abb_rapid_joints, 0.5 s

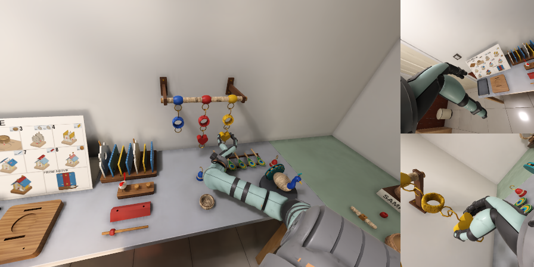R joints 7 46 -15 98 85 106 -18, 454 -545 184, 83 -46 32, -49 -87 3, 40, tips 13 12 105, 18 63 105, 3 65 105. L joints 146 72 -76 86 157 -135 100, 392 200 635, 0 0 -100, -100 0 0, 81, tips 13 10 103, 18 -89 104, 3 -89 105. Torso joints 257. Base. Head -41 31. Camera 119 -60 600, 58 -57 -58, -66 -75 7
T_ROB_R: MoveAbsJ [6.8,46.5,-15.0,98.3,85.2,105.6,-17.6], vmax, fine, tool0;
T_ROB_R: g_MoveTo 39.6;
T_ROB_R: Set_thumb [12.7,11.7,104.5];
T_ROB_R: Set_index [18.1,63.4,105.3];
T_ROB_R: Set_middle [3.3,64.5,105.1];
T_ROB_L: MoveAbsJ [146.0,72.1,-76.0,86.1,156.9,-135.3,99.6], vmax, fine, tool0;
T_ROB_L: g_MoveTo 80.6;
T_ROB_L: Set_thumb [12.7,10.3,103.3];
T_ROB_L: Set_index [17.8,-89.0,104.3];
T_ROB_L: Set_middle [3.4,-89.5,105.3];
Set_torso [257.4];
Set_base [0.0,0.0,0.0];
Set_head [-41.3,30.9];

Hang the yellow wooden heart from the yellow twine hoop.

T_ROB_R: MoveAbsJ [5.8,46.7,-14.2,100.8,88.9,105.1,-21.6], vmax, fine, tool0;
T_ROB_R: g_MoveTo 24.6;
T_ROB_R: Set_thumb [13.7,23.8,102.6];
T_ROB_R: Set_index [17.4,56.4,103.6];
T_ROB_R: Set_middle [3.9,60.7,103.6];
Set_head [-41.2,30.9];
